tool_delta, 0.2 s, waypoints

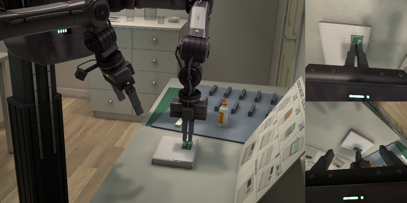R -59 398 1033, 35 92 18, -46 0 89, 110. L 119 547 1127, 0 100 1, 98 0 -22, 6. Base. Camera 600, 1 36 93, 100 -2 0

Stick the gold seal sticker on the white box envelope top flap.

R500500500 L522498488500500505508 B500500500
